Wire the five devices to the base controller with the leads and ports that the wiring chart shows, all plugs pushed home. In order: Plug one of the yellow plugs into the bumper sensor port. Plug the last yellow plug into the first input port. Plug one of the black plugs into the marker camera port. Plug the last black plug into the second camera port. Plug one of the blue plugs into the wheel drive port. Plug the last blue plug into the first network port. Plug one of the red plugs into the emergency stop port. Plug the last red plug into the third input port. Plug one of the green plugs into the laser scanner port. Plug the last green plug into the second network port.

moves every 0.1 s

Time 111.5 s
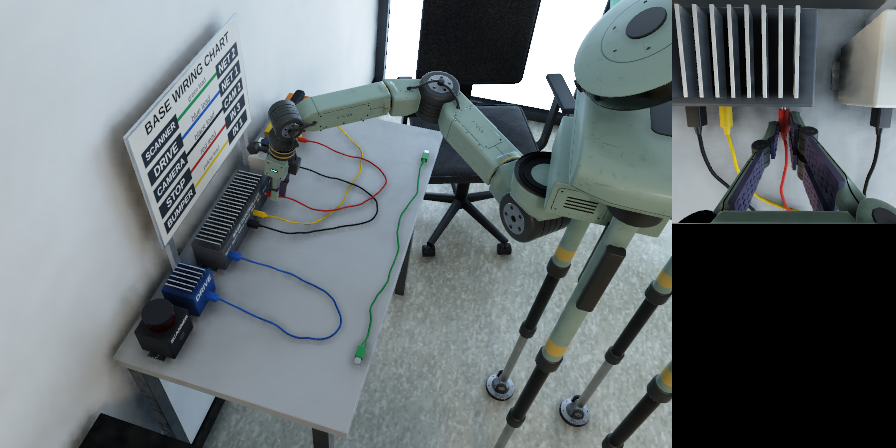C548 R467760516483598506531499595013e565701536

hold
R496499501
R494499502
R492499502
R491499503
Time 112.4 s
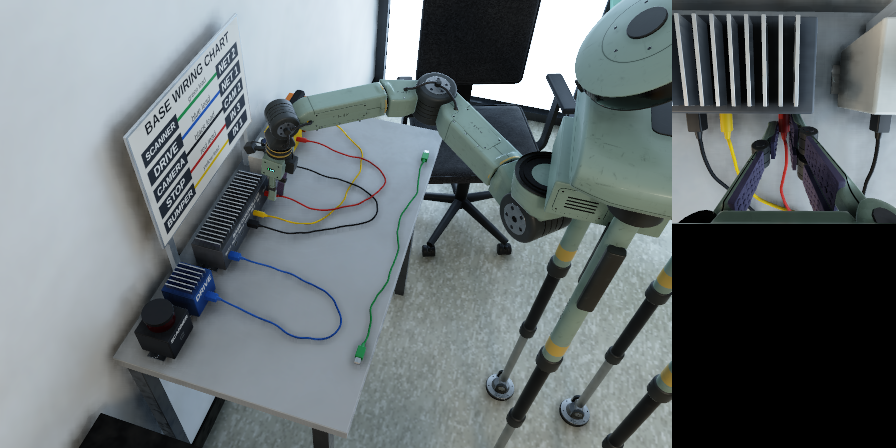C548 R466760516485599506531499595013e563702535

R495500501
R498500501
R500500500
R501499500
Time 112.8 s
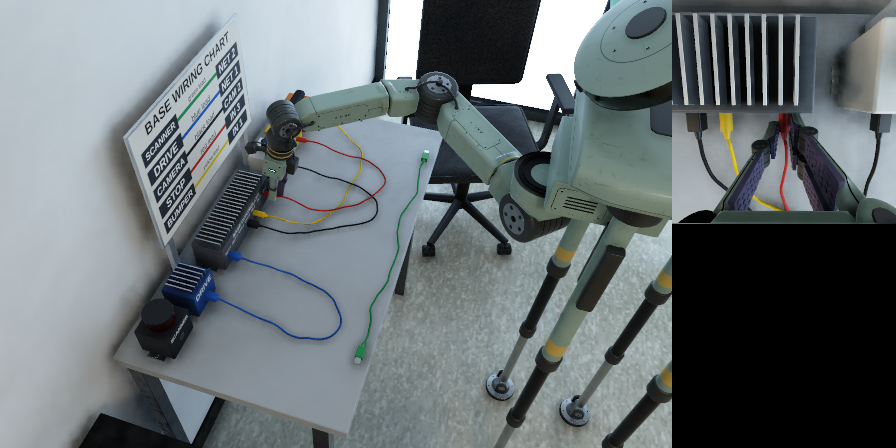C548 R466760516483598506531499595013e564701536

hold
hold
hold
R500499500500500500510
R500499500500500500508
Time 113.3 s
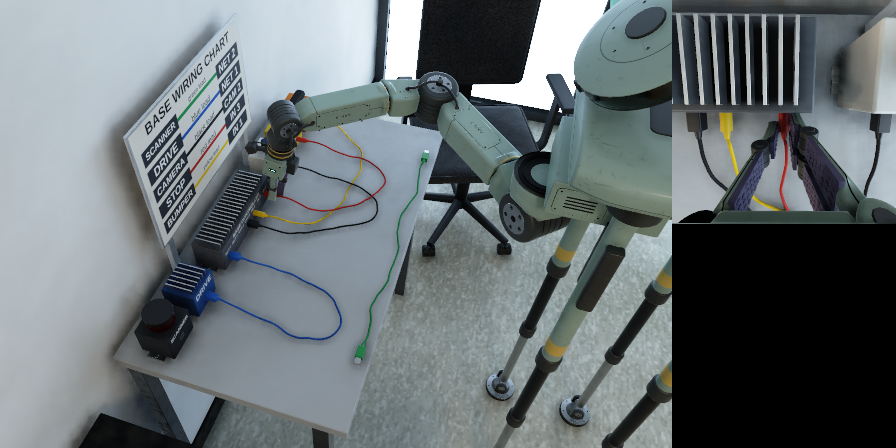C548 R466760516482598506531500595016e564701536

hold
hold
hold
hold
R503492499
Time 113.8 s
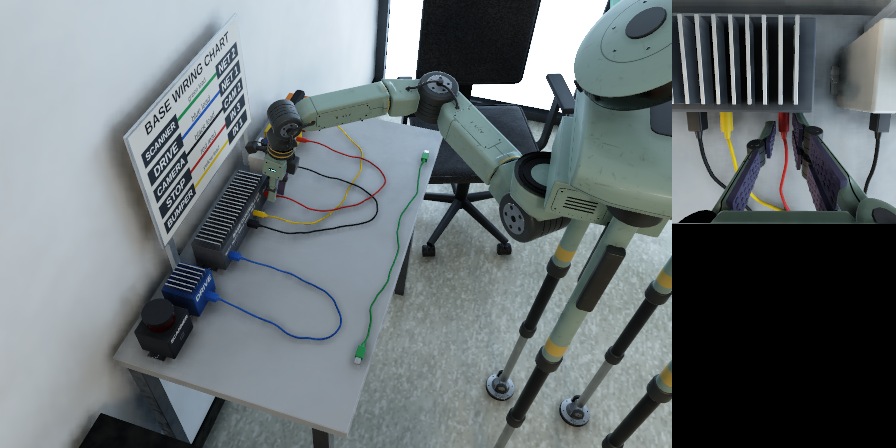C548 R466760516482598506531499595021e564701536

R506483498500499501513
R510476495501497503500
R515475491502494506500
R521477481502491510500
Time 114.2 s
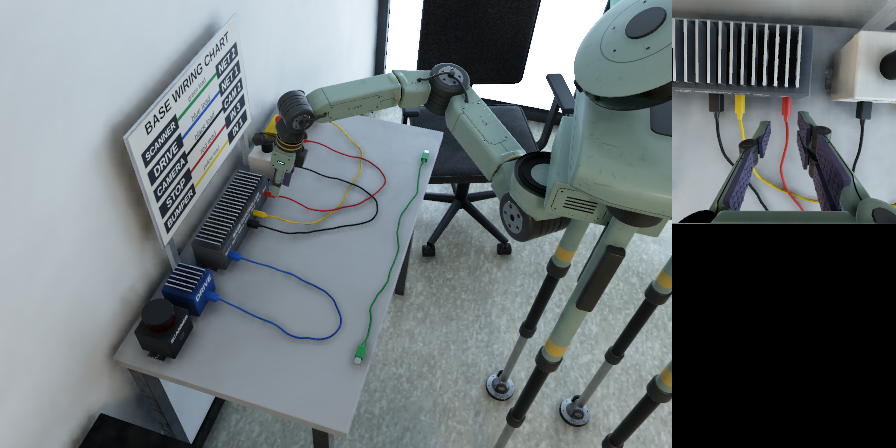C548 R471750514476597507525499597034e570697538

R524482470502488513500
R525488463502486514500
R524493459501486513500
R524497457500485512500e525510510
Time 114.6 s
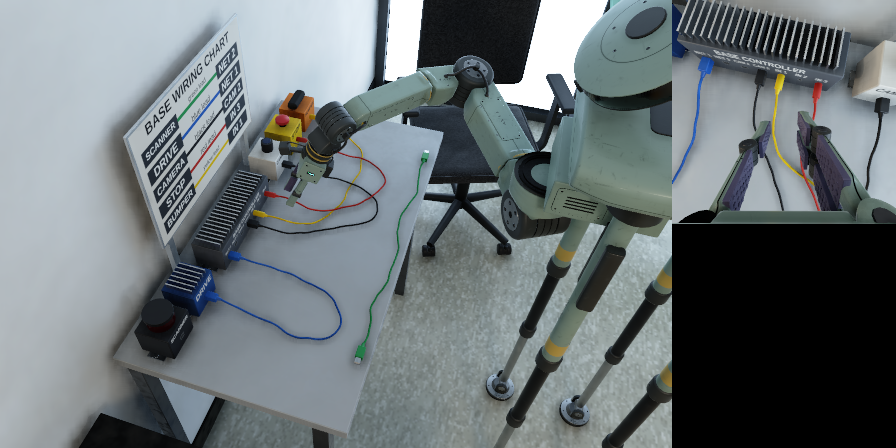C548 R481745498456590503507500600034e584695543

R522499457500485511500e520513509
R523500457499484511500
R522499457498483510500
R522500457498482507500
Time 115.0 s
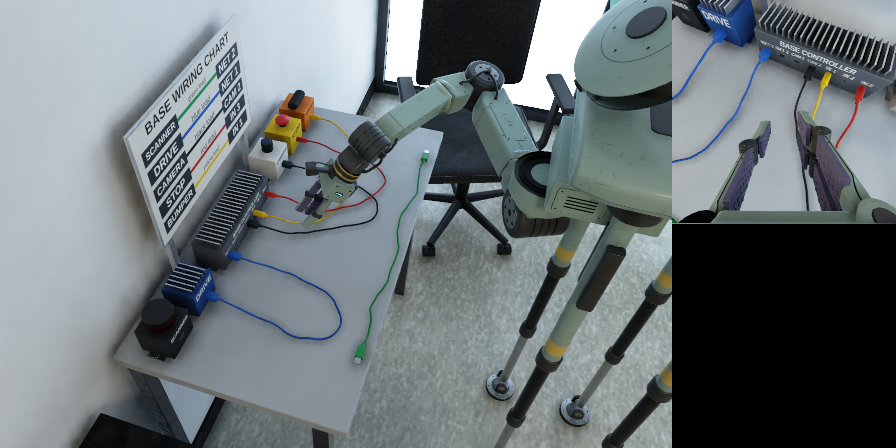C548 R490745480443582491483500599034e592701546

R522500456498481506500
R523500457498481504500
R524500457498480502500
R523500458499481500500
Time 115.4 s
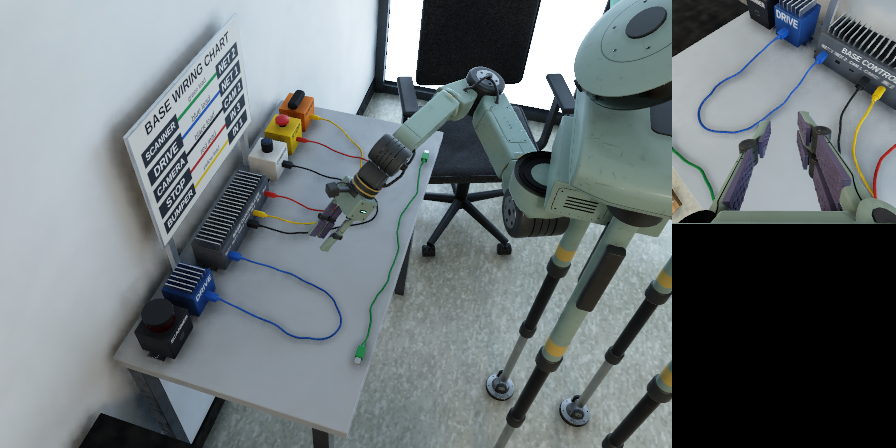C548 R499745465443579476461500592034e593705547

R523500456500480500500
R523500456500480499500
R523501457501480498500
R524501457501480497500
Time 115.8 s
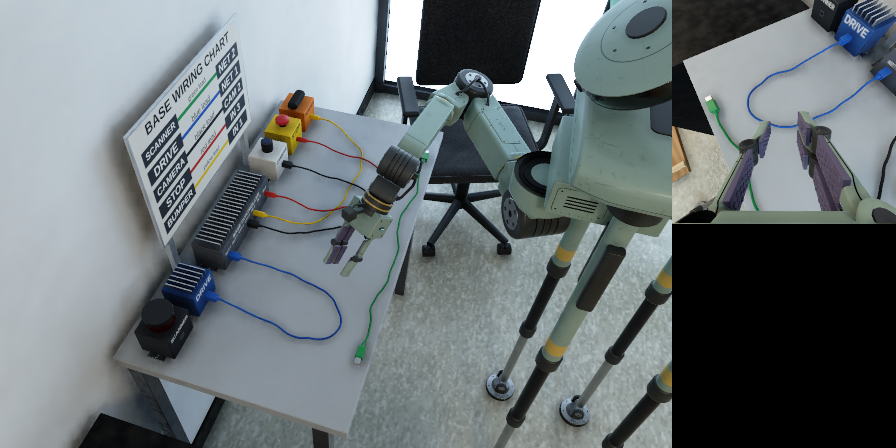C548 R509745445455580461434499575034e586706546

R524501457501481498500
R523502457501481498500
R522504458501481499500
R519507462501480499500
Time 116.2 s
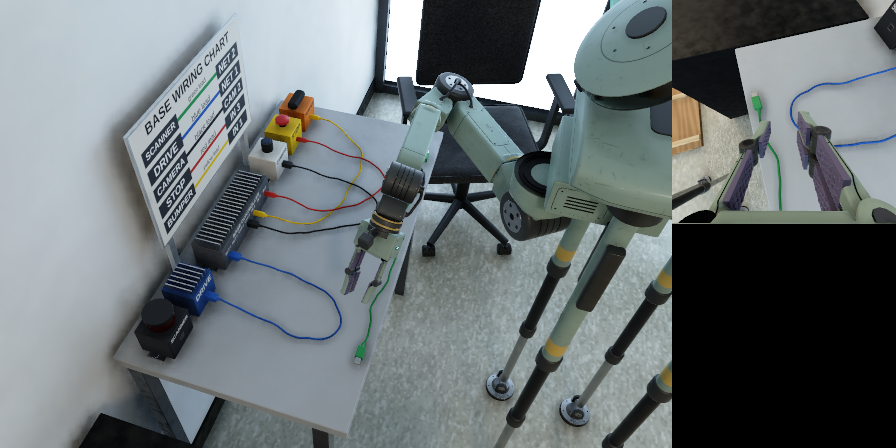C548 R519746427468582452416500555034e573705541

R516509466500480500500
R510511475499483500500
R506513482498486500500
R502511489498491500500
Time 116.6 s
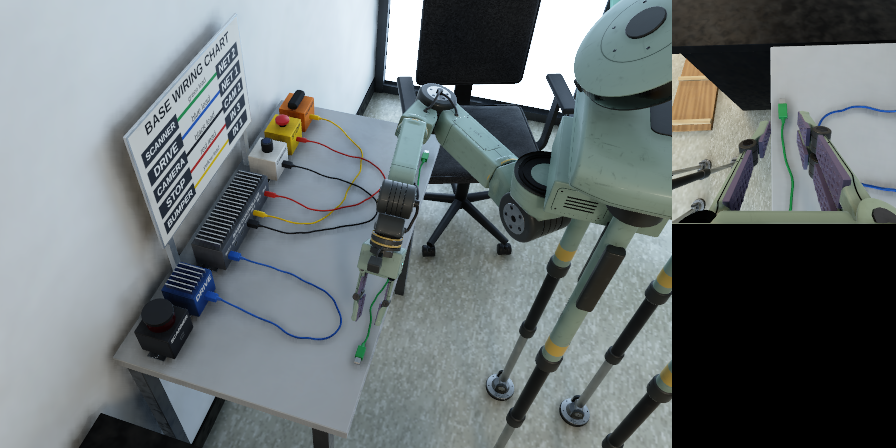C548 R523751417480581445406500534034e564710537

R500509494
R499506498
R499503499500499500500
hold
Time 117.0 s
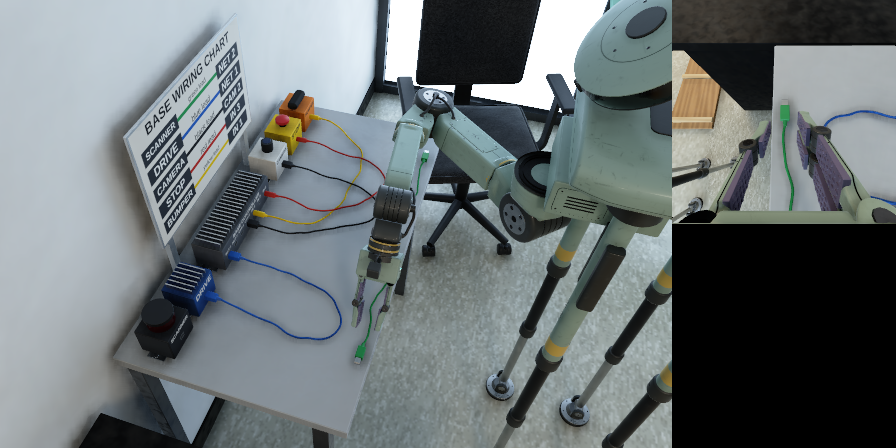C548 R522753416482581444405500531034e562712536

R500500500
hold
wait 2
R499504497500500500493
R497509493
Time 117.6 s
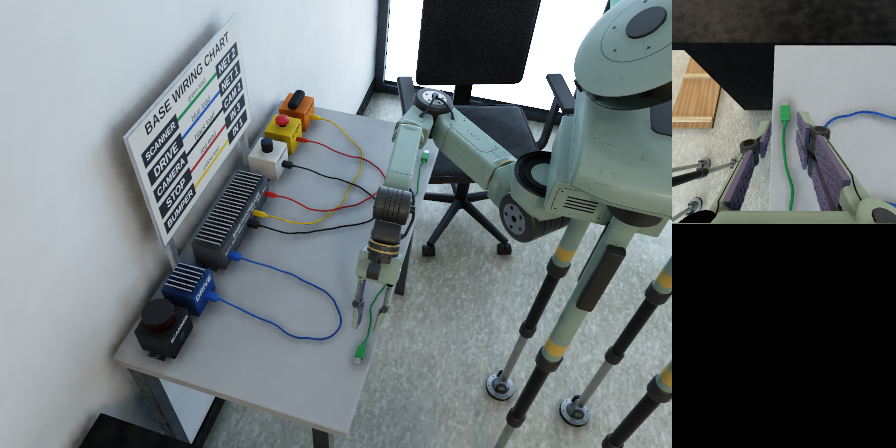C548 R522754415482581444405500531029e562712536

R495515489
R495519487
R495519488500500501500
R496517490
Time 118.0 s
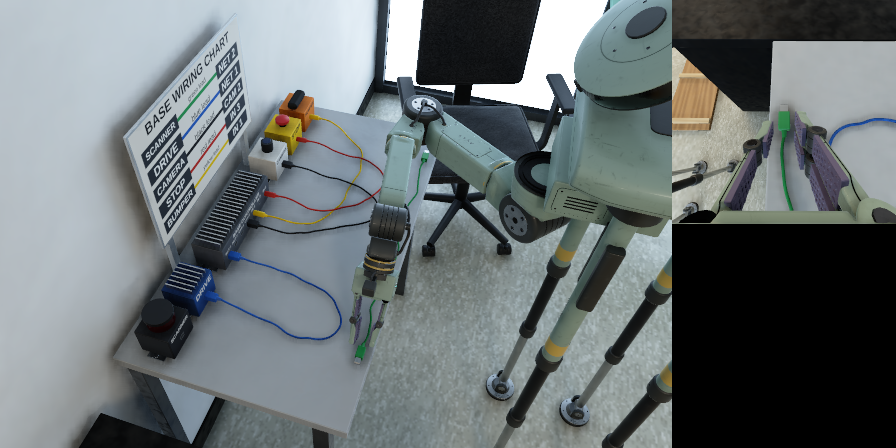C548 R520761411482581444405500531027e557715532

R498513493
R499509496
hold
R500502499500500500473
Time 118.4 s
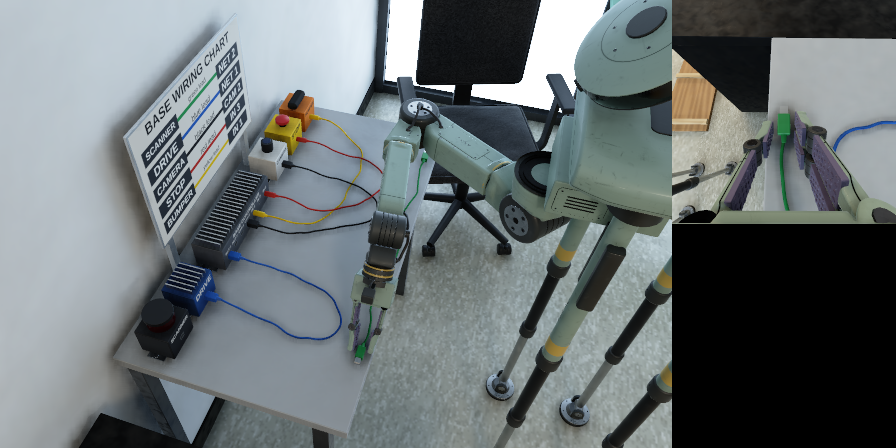C548 R520764409481581444405499531027e555716531

hold
hold
hold
hold
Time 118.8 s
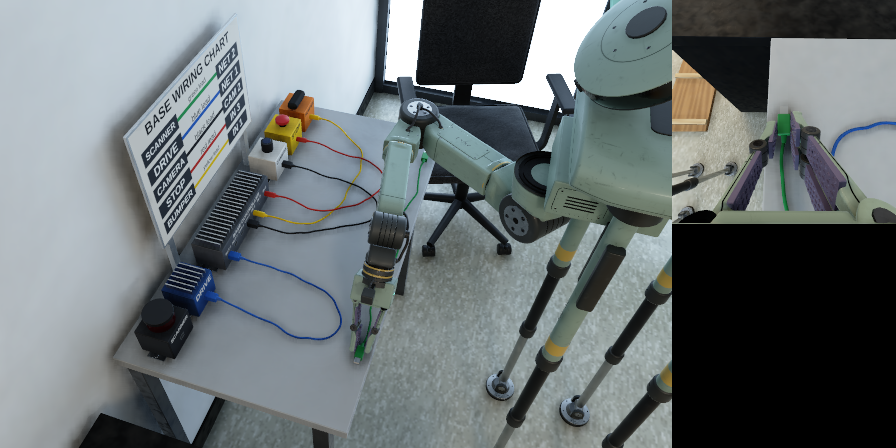C548 R519764409481581444405499531016e555716531

hold
hold
hold
hold
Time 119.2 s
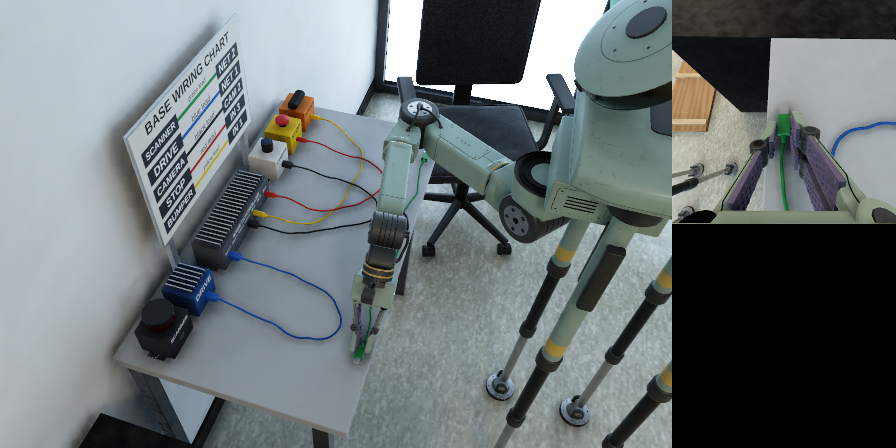C548 R519764409481580444405499531016e555716531

hold
R501496500
R500491500
R493486499500504500500
R485485499500509500500
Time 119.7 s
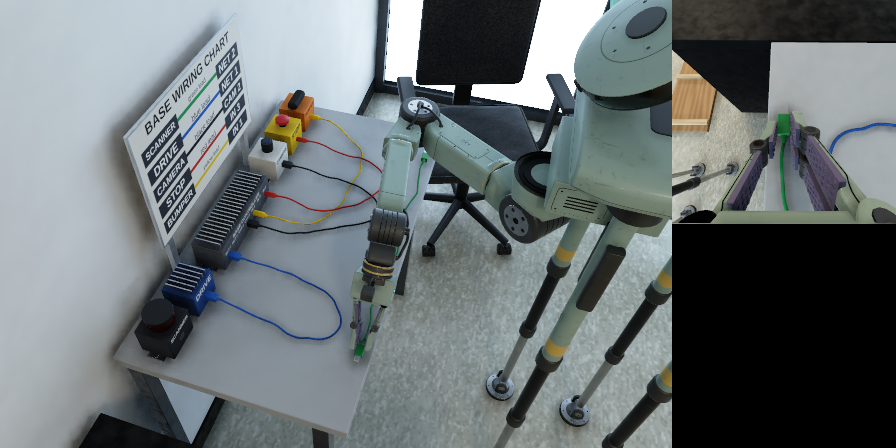C548 R519762409481581444405500532016e554715530

R477485498500514500500
R471486497499518500500
R468490496499519500500
R466493496500520500500
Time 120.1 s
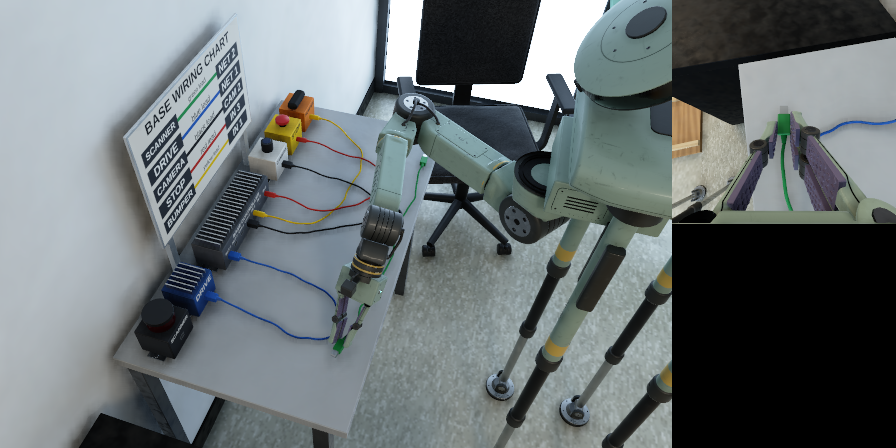C548 R507756408468580450416500554016e549709526

R467495496500519501500
R467496496500519501500
R467498496500519501500
R467499495500519500500
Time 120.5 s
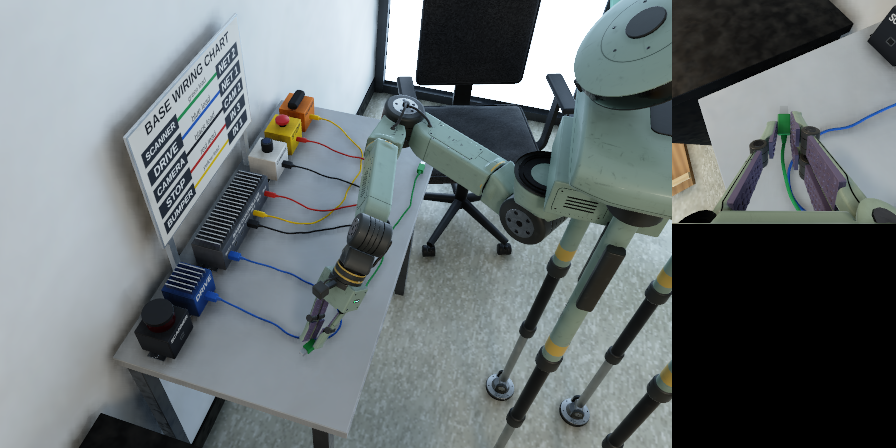C548 R494754406456580460434500575016e542706518

R467500495500519500500
R467500495500519501500
R467500496500519501500
R467500496500520500500
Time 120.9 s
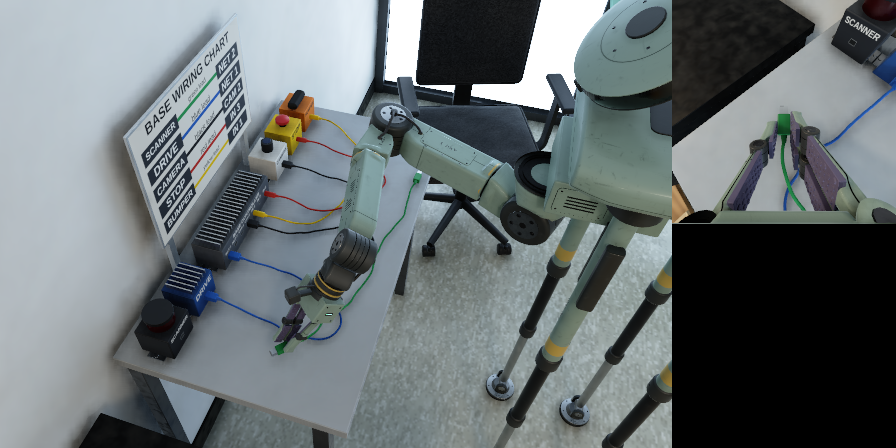C548 R482754404448580472453500588016e535704508

R466500496500520500500
R467500497501519501500
R467500498501519501500
R467500498500519501500
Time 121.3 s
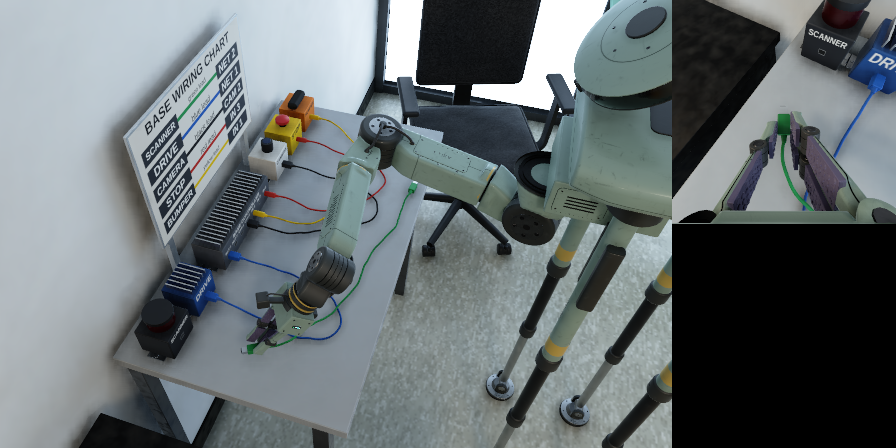C548 R466754403442581490483500598016e528703496

R467501500500519501500
R467501501500519500500
R470502503500519500500
R474502503500519501500
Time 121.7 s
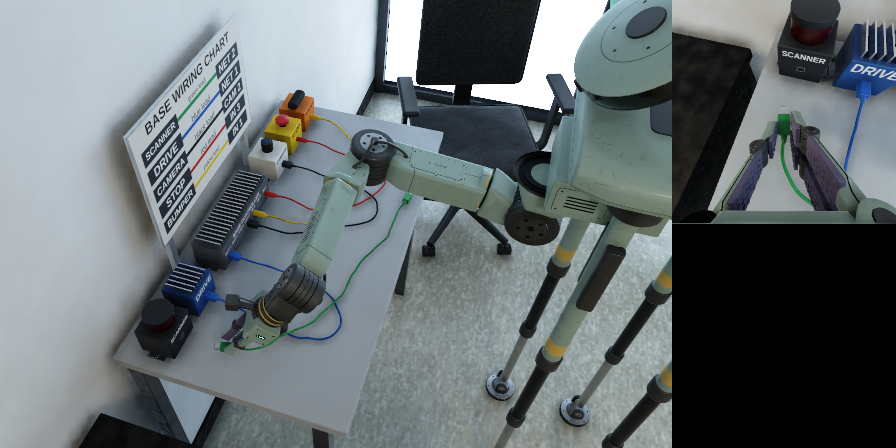C548 R453755403441581506510500600016e523703483

R480502504500517501500
R485501505500513501500
R490501504500508500500
R493501503500505500500
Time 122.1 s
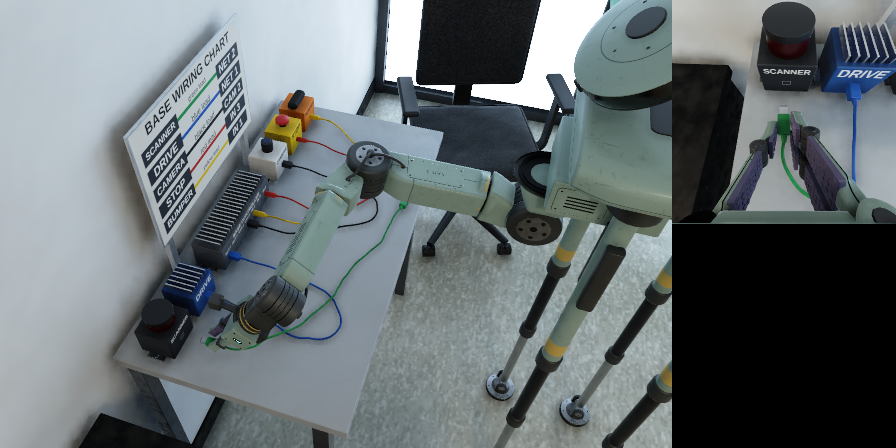C548 R446755405443580517529500596016e521704475

R496500501
R498500501
R499500500
hold
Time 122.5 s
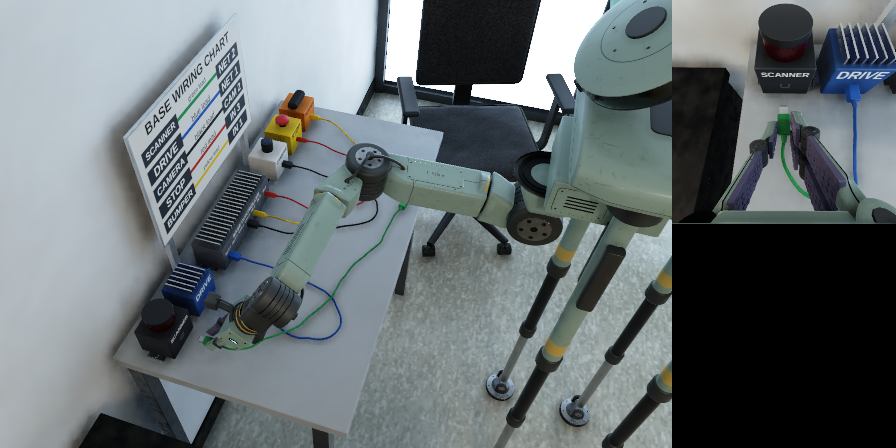C548 R445756405443580518531500595016e521704475

hold
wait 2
R495501502
R490503504501501501500
R486506505
